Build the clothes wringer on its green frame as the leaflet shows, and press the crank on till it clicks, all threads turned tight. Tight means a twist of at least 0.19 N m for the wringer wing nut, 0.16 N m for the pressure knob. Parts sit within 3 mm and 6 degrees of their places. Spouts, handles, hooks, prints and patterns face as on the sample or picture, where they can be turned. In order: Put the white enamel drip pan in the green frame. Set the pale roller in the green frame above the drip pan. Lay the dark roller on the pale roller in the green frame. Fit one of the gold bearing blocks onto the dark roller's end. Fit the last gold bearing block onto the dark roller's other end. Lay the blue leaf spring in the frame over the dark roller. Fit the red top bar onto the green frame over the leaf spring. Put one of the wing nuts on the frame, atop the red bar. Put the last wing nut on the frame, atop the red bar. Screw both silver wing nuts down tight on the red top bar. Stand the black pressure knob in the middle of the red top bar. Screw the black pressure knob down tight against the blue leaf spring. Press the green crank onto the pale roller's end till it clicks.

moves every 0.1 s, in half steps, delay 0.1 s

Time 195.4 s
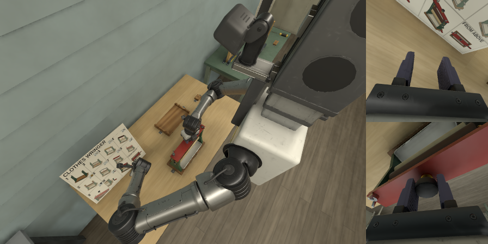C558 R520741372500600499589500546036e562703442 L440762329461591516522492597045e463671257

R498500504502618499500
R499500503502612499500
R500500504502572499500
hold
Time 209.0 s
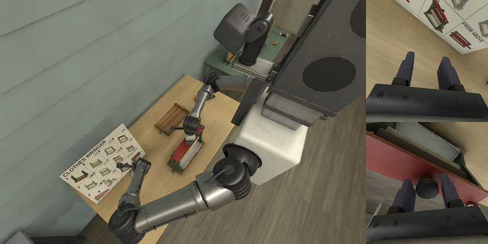C558 R520742372500600500495500600048e555693446 L440762329461591516522492597045e463671257

R498478501500500500497
R499466505
R502460515500504500500
R505458532499508498500
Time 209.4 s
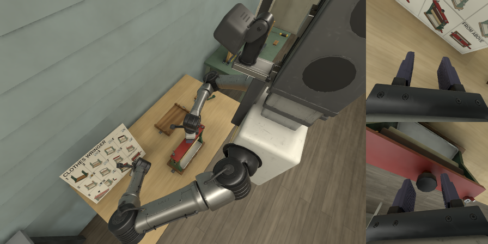C558 R520736373500600500495500600048e554692447 L440762329461590516522492597045e463671257

R508468551499512498500
R512482573498514497500
R516498588498518497500
R521514600500522496500
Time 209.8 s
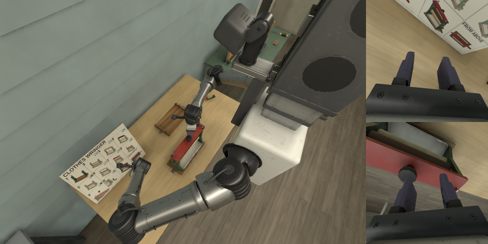C558 R522731385502600499504501600045e559687455 L440762329461590516522492597045e463671257

R527526601500524496500
R529534602497524495500
R531538601497524495500e588476545
R531540601498524497500e582472539
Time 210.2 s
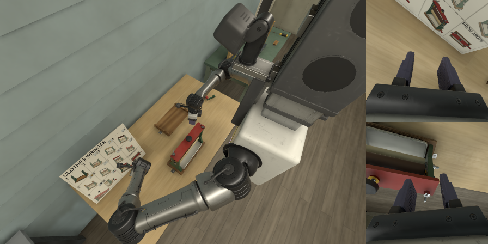C558 R527736405505600497521502598045e577683466 L440762329461591516522492597045e463671257

R528540600498524497500
R530542599498524497500
R532540598500524496500
R530540599500524496500
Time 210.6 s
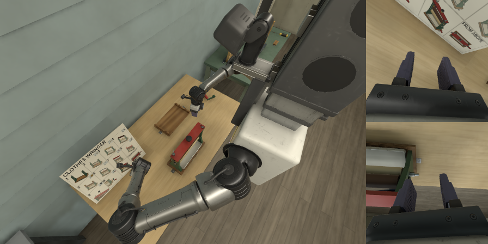C558 R533745426506600494538503592045e594678473 L440762329461591516522492597045e463671257

R531540601498524497500
R533542600498524497500
R534542599498524497500
R533544597498524497500
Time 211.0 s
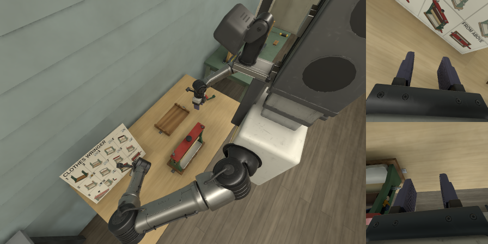C558 R540753446508599491553503584045e605675475 L440762329461591516522492597045e463671257

R535546596498524497500
R538548594498524497500
R538548594498524497500e512498500
R537548592500524496500
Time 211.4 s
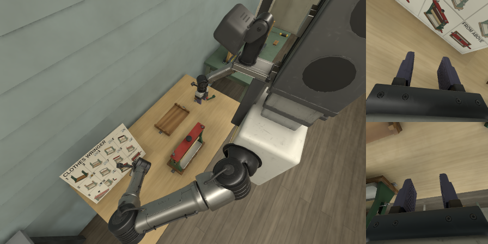C558 R547763466509599488567503574045e612674475 L440762329461590516522492597045e463671257

R537548592500524496500
R539550591497524495500
R538548589497524495500
R535546589498522497500
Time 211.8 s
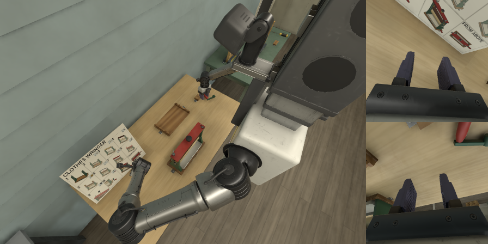C558 R555773485510598484579502561045e612676474 L440762329461591516522492597045e463671257

R533542581501520497500
R529536567501518497500
R520528549499514498500
R514518534499508498500
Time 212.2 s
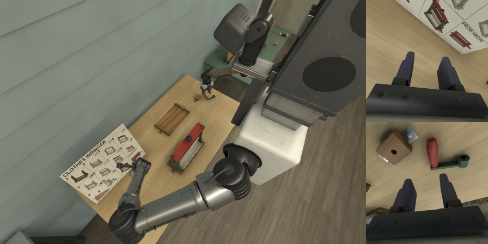C558 R561781501510598482587500549045e607682472 L440762329461590516522492597045e463671257

R507510519
R502504508502502499500
hold
hold
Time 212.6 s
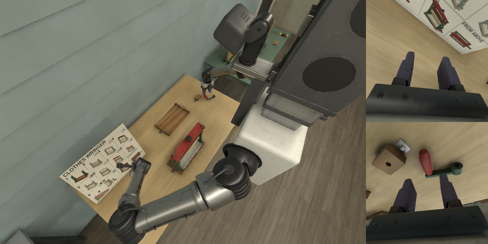C558 R563783505510598482588500547045e603685470 L440762329461590516522492597045e463671257

R502508499500498500500
R502518499
R502530496500496500500
R502538496500496500500
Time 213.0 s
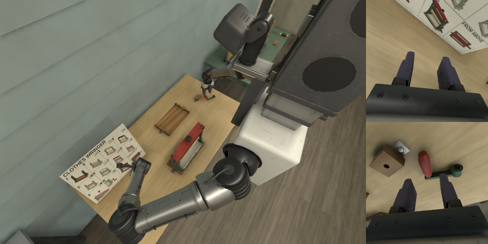C558 R563785505510598482588500547045e602686469 L440762329461591516522492597045e463671257

R504542495500496500500
R504544495
R504538495500498500500
R503530493500498500460
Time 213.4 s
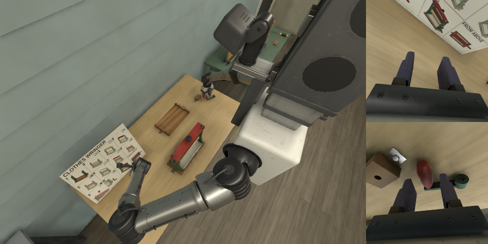C558 R564794504510598482587500550045e596693465 L440762329461590516522492597045e463671257

R502518496500500500460
R502512499500500500460
hold
R499502498
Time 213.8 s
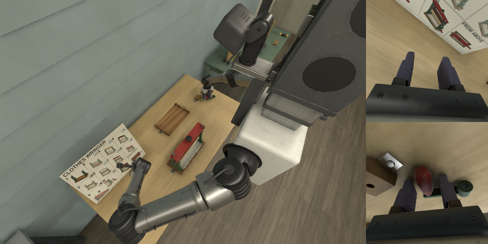C558 R564798503510598482587500550039e591697461 L440762329461590516522492597045e463671257

R500500500502500499465
hold
R500500500500500500500
hold
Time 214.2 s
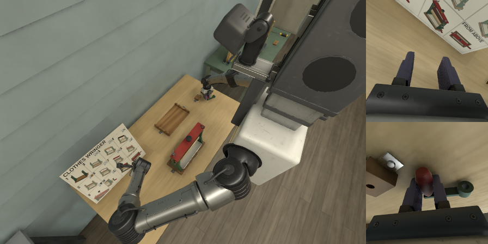C558 R564798503511598482586500550023e591697461 L440762329461590516522492597045e463671257

R500500500
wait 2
R500496500
R500490500
R500480500
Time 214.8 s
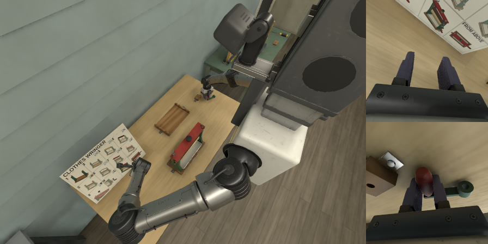C558 R564797503511598482586500550022e591696461 L440762329461591516522492597045e463671257

R499472498500502500500
R495464489501506497500
R492462475500512496500
R487466456498518492500
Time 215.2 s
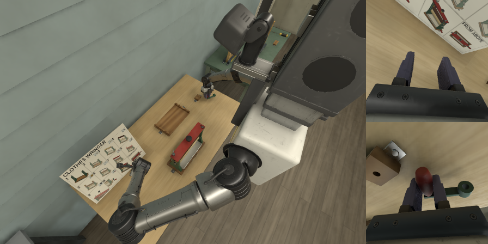C558 R564791501511598482588499548022e598691466 L440762329461591516522492597045e463671257

R483474442496524490500
R480482428497530488500
R477490420497534488500
R475494417497536488500
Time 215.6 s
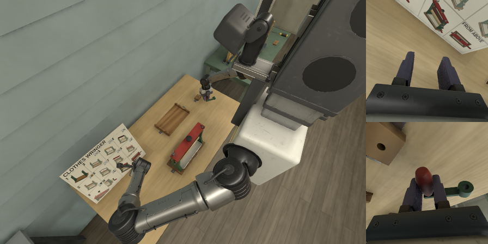C558 R560787488515596478595493531022e605686470 L440762329461591516522492597045e463671257

R475494417496536486500
R478494418496536486500
R477494416496534486500
R477494416496536486500
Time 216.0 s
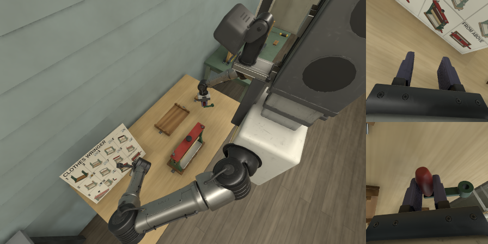C558 R555786471517594472599484506022e605686469 L440762329461591516522492597045e463671257

R475494417498536485500
R475494417498536485500e485508495
R474492415497534488500e485508495
R475492417497536488500
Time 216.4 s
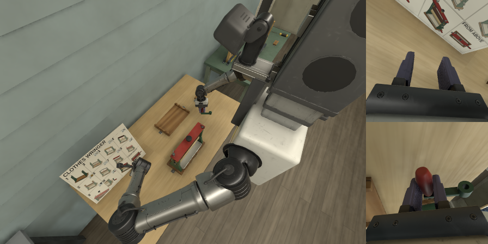C558 R550784454519592466595474482022e603688468 L440762329461591516522492597045e463671257

R476494419496536486500
R476494419496534486500
R473494421497532488500
R474494427498526489500
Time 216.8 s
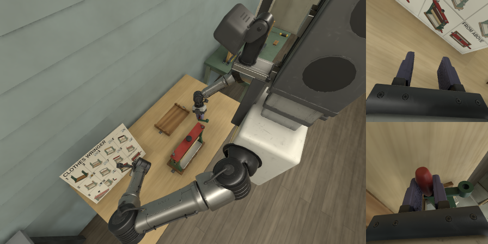C558 R545783437518590459585465460022e601691466 L440762329461591516522492597045e463671257

R475496436498520492500
R477496451500514496500
R481498465499508498500
R487498480499504498500
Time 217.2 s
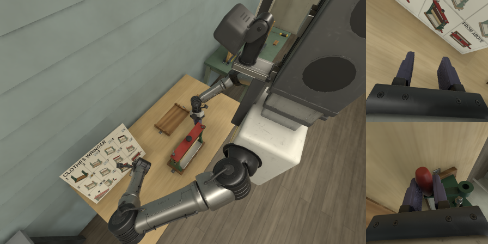C558 R540782425517588456577461450022e597694463 L440762329461591516522492597045e463671257

R493500488
R497500495
hold
hold
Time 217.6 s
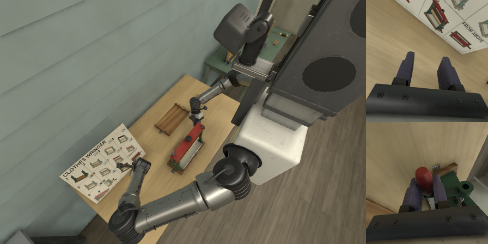C558 R539782422517588456576460449022e596696462 L440762329461591516522492597045e463671257

R497498499
R496498498
R492498495
R491500494
R490500492
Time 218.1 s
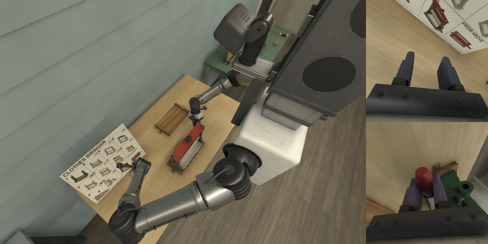C558 R538782421517588456576460449022e595696462 L440762329461591516522492597045e463671257

R492498491
R493498493
R496500493
hold
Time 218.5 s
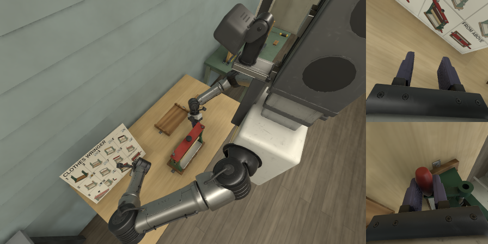C558 R537782420517588456576460449022e594696461 L440762329461591516522492597045e463671257

hold
hold
R496498498
R493498493
R490498487
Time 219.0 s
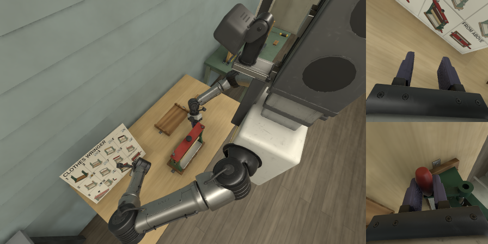C558 R536782419517588456576460449022e593697461 L440762329461591516522492597045e463671257

R487498482
R486500481
R484500477
R480500470
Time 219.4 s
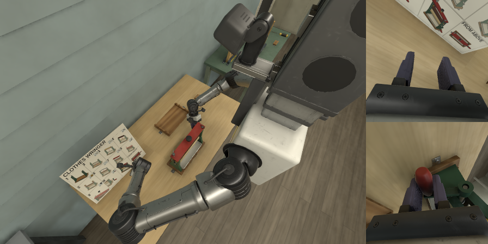C558 R535782417518588457576460449022e591698460 L440762330461591516522492597045e463671257

R475498464
R474498462
R472498458
R471498457
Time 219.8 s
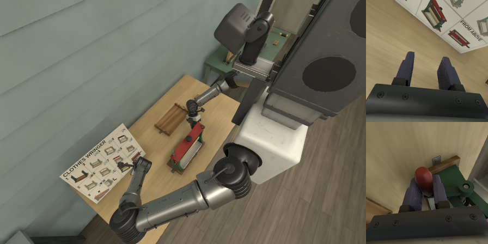C558 R534782417519589458576460450022e590698459 L441762331461591516522492597045e463671257

R472498458
R475498464
R481498469
R490498483
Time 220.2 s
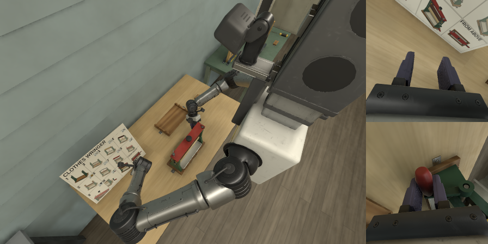C558 R534782417519589458576460450022e589698459 L441762331461591516522492597045e463671257

R499498494
R503498501
R506498506
R506500506
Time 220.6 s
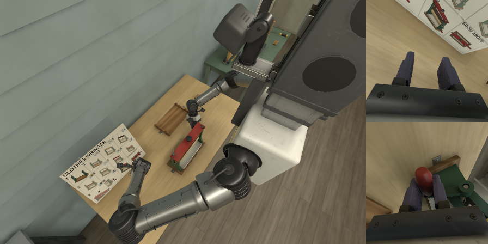C558 R534782417518589457576460449022e591698460 L440762329461591516522492597045e463671257

R504500507
hold
hold
R503500505500496500509
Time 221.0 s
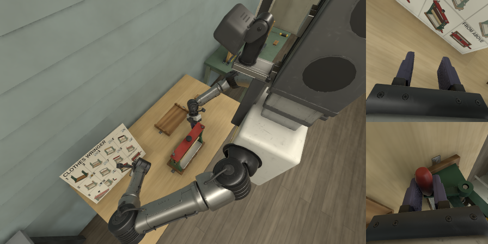C558 R535782417516588456576460448022e592697460 L440762329461590516522492597045e463671257

hold
hold
hold
R504502507501500502509
R506504506503502505500
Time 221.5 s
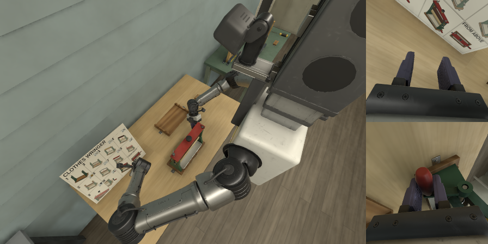C558 R535782417517588455576460449023e592697460 L440762329461591516522492597045e463671257

R509512504507502515509
R513520502509502523500
R516524500512502528500e536498506
R517526497513502529509
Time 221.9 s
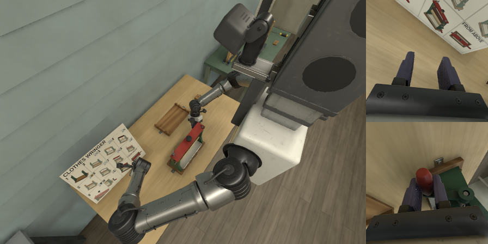C558 R536784417508591458579469447024e596698461 L440762329461591516522492597045e463671257

R517526497513502532500
R518524496513502532500
R519522493513502532500
R520520490513502532500
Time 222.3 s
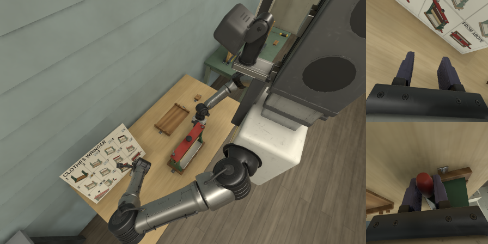C558 R539789416487593466582491444024e605698461 L440762329461591516522492597045e463671257

R523518488512502530509
R525514487511502529500e568524470
R528512485511500522500e570526462
R542514477510496517500e569526460
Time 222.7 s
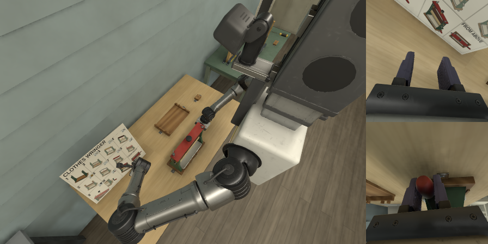C558 R541791414467590473580512442024e615701457 L439761330460590516522492597045e463671257

R549518473e558520465
R551520469509494506520
R527516483
hold
